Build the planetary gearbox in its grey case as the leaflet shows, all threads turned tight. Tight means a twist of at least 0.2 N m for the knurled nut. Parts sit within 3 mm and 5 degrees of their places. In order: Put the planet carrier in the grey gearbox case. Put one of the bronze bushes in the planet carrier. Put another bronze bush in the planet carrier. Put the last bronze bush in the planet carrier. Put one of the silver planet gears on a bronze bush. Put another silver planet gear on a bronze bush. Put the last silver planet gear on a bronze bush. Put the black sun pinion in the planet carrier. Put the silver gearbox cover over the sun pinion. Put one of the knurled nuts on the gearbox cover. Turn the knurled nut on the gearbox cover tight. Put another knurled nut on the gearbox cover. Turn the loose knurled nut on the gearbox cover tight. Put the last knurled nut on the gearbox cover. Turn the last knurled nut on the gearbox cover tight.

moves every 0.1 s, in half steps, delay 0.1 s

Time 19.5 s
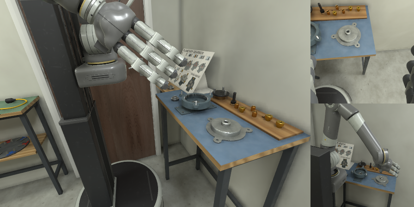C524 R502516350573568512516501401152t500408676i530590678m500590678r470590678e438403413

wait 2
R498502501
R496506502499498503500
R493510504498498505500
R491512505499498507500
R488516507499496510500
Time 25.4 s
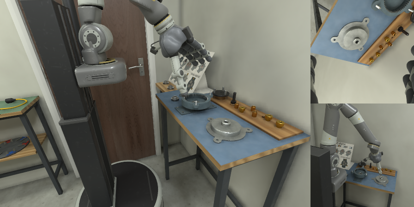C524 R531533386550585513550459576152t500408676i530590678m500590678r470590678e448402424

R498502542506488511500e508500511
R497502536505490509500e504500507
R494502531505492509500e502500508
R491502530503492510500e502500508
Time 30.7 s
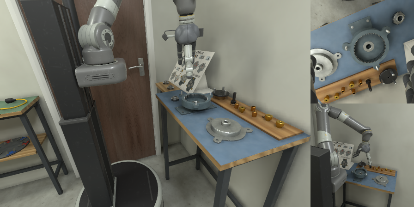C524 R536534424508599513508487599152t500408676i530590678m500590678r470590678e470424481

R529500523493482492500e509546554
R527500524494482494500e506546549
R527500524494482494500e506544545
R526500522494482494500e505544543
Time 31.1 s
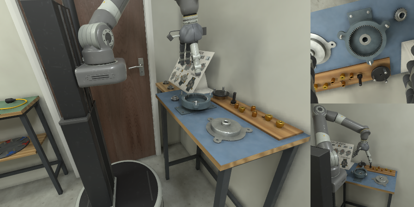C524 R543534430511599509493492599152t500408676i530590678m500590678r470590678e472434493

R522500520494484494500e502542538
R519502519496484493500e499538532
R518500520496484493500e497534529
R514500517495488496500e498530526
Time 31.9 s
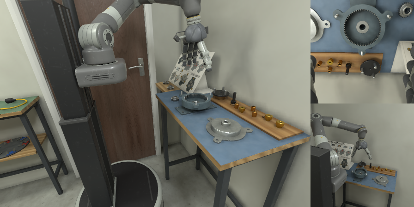C524 R550534437516599505473500596152t500408676i530590678m500590678r470590678e472448504

hold
hold
R513490507t500502500i500498500m500498500r500498500
R528482514499498503500t500511500i500489500m500489500r500489500
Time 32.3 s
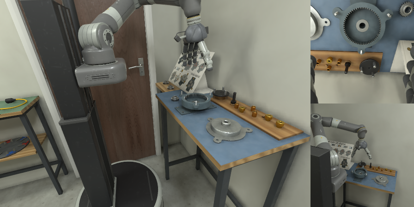C524 R551533438517598505472500596152t500408676i530590678m500590678r470590678e472448504

R540488519498498505500t500512500i500488500m500488500r500488500
R546496523498500505500t500510499i500489499m500489499r500489499
R549500523498500505500t500508499i500490499m500490499r500490499
R550500525498500505500t500507500i500489500m500489500r500489500
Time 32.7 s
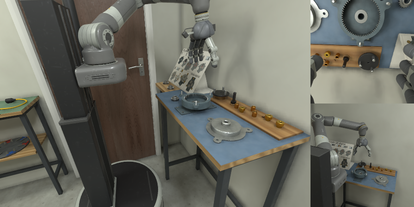C524 R561532443512599504472500596129t500422676i530574678m500574678r470574678e477448502

R552500524498500505500t500506500i500488500m500488500r500488500e532514492
R551500522498500505500t500507500i500488500m500488500r500488500
R549500523498500505500t500508499i500488500m500488500r500488500
R550502525498500505500t500508499i500495500m500495500r500495500
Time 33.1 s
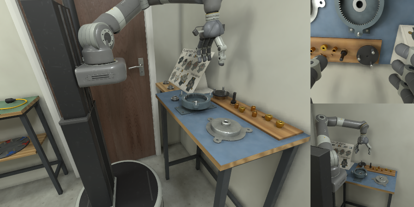C524 R572532448507600502472500596106t500430676i530559678m500559678r470559678e485451499

R547508524498500505500t500509499i500495500m500495500r500495500
R547514524498500505500t500510500i500495500m500495500r500495500
R546520523498500505500t500511500i500496500m500496500r500496500
R543526520498500505500t500506501i500496500m500496500r500496500
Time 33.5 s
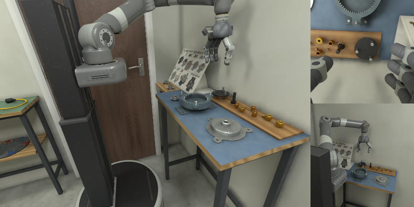C524 R583535453502600500472500596090t500440676i530553678m500553678r470553678e493455495

R536534517t500501500i500499500m500499500r500499500
R531540515t500502500
R525546512502500499500t500506500i500496500m500496500r500496500e521536500
R516550509t500517499i500491500m500491500r500491500
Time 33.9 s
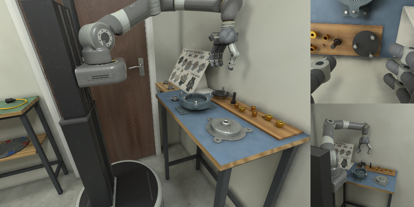C524 R590543457500600500472500596084t500444676i530552678m500552678r470552678e499462493

R512554505t500501500i500501500m500501500r500501500
R505552502
R501554502
R500554500
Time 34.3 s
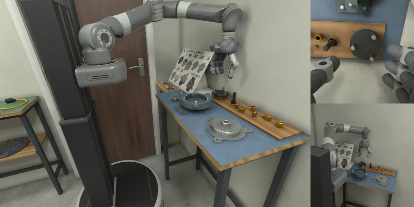C524 R592556457500600500472500596081t500447676i530552678m500552678r470552678e502469494

R500546500
R499538498
R499522498
hold
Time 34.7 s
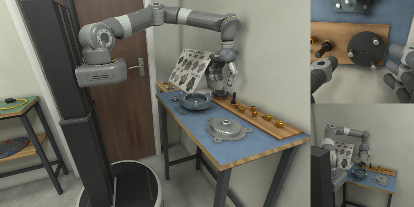C524 R592564457500600500472500596083t500446676i530552678m500552678r470552678e503473495

hold
hold
R504510503500498500500
R507520505
R506528503498498501500
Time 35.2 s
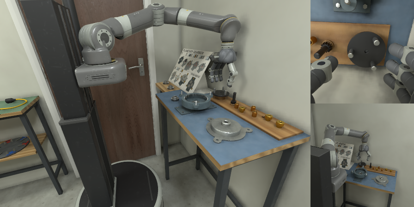C524 R592566458500600500471500596083t500446676i530552678m500552678r470552678e504474494

R503530501
R500528500e501524506
R498524501
R498520501
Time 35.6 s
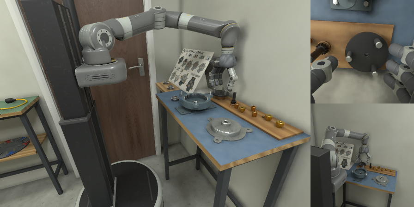C524 R593572458500600499470500596083t500446676i530552678m500552678r470552678e505479495

R500518500
R499514498
R500508500
R500504500
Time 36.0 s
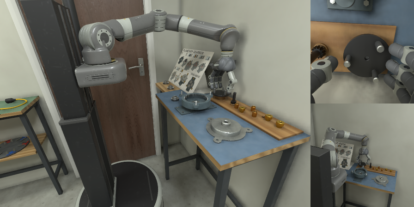C524 R593576458500600500470500596083t500446676i530552678m500552678r470552678e505481495

hold
Rt500504500i500496500m500496500r500496500
Rt500512500i500488500m500488500r500488500
Ri500488500m500488500r500488500
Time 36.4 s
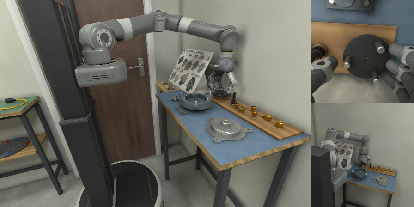C524 R593576458500600500470500596080t500447676i530550678m500550678r470550678e505481495

Rt500512500i500488500m500488500r500488500
Rt500501500i500499500m500500499r500499500
Rt500508498i500497499m500499499r500497499
Rt500517496i500492498m500495499r500492498
